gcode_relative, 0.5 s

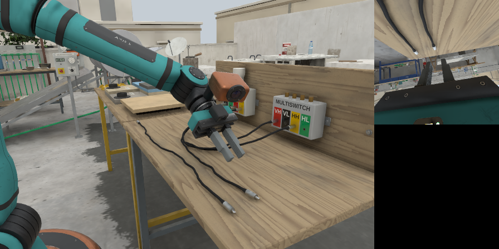R 664 -83 80, 38 -68 -62, 87 49 0, 24. Camera 524 -599 317, 6 95 -30, 100 -8 -3

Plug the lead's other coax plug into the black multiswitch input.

G91 G1 X4.1 Y-11.0 Z-11.1 A0.1 B0.0 C-0.4 S23.5
